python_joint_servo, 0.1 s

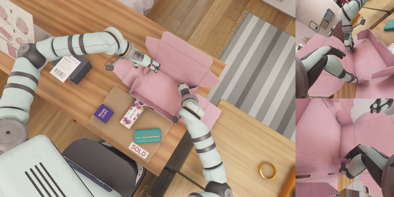R joints 47 44 -42 105 56 -70 18, 561 -136 39, 37 -18 -91, 60 79 9, 0, tips 14 31 90, 16 42 91, 5 38 52. L joints 66 48 -48 98 104 -66 0, 524 49 140, 12 -15 -98, -29 94 -18, 74, tips 13 4 105, 18 -82 106, 4 -83 105. Torso joints 259. Base. Camera 227 -119 976, 23 11 -97, 53 -85 2
right.servo_j([0.819, 0.772, -0.733, 1.824, 0.976, -1.216, 0.320])
right.gripper.move(0.000)
right.move_thumb(0.014, 0.031, 0.090)
right.move_index(0.016, 0.042, 0.091)
right.move_middle(0.005, 0.038, 0.052)
left.servo_j([1.159, 0.830, -0.832, 1.712, 1.809, -1.155, 0.004])
left.gripper.move(0.074)
left.move_thumb(0.013, 0.004, 0.105)
left.move_index(0.018, -0.082, 0.106)
left.move_middle(0.004, -0.083, 0.105)
torso.move(0.259)
base.move(0.000, 0.000, 0.000)

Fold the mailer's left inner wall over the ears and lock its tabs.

right.servo_j([0.816, 0.769, -0.736, 1.817, 0.975, -1.208, 0.313])
right.move_thumb(0.019, 0.048, 0.079)
right.move_index(0.020, 0.026, 0.079)
left.servo_j([1.006, 0.968, -0.710, 1.812, 1.899, -1.067, -0.084])
left.move_thumb(0.013, 0.003, 0.105)
left.move_middle(0.003, -0.083, 0.105)
